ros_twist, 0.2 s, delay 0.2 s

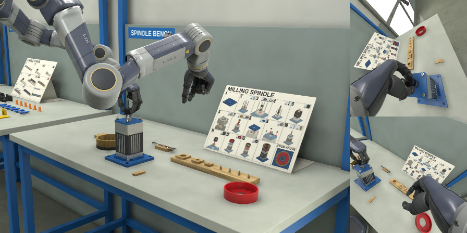R 466 -349 1151, -9 34 -94, 97 26 0, 9, tips 15 30 124, 15 65 126, 6 43 74, -10 40 66, -21 39 60. L 508 1 1055, 1 1 -100, -43 90 1, 25, tips 14 -27 124, 23 -66 125, 7 -67 126, -10 -42 56, -22 -41 51. Base. Camera -478 -1222 1382, 70 68 -22, 70 -71 1

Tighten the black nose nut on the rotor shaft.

right_twist: {linear: {x: -0.001, y: 0.002, z: 0.001}, angular: {x: 0.00, y: 0.00, z: 0.00}}
right_gripper: {position: 0.009}
right_thumb: {thumb_x: 0.000, thumb_y: 0.000, thumb_z: 0.000}
right_index: {index_x: 0.000, index_y: 0.000, index_z: 0.000}
right_middle: {middle_x: 0.000, middle_y: 0.000, middle_z: 0.000}
right_ring: {ring_x: 0.000, ring_y: 0.000, ring_z: 0.000}
right_little: {little_x: 0.000, little_y: 0.000, little_z: 0.000}
left_twist: {linear: {x: -0.002, y: 0.003, z: 0.001}, angular: {x: -0.01, y: 0.00, z: -1.58}}
left_gripper: {position: 0.010}
left_thumb: {thumb_x: 0.001, thumb_y: 0.012, thumb_z: 0.004}
left_index: {index_x: 0.000, index_y: 0.000, index_z: 0.000}
left_middle: {middle_x: 0.000, middle_y: 0.000, middle_z: 0.000}
left_ring: {ring_x: -0.002, ring_y: -0.005, ring_z: -0.004}
left_little: {little_x: 0.000, little_y: 0.000, little_z: 0.000}
cmd_vel: {linear: {x: 0.000, y: 0.000}, angular: {z: 0.00}}
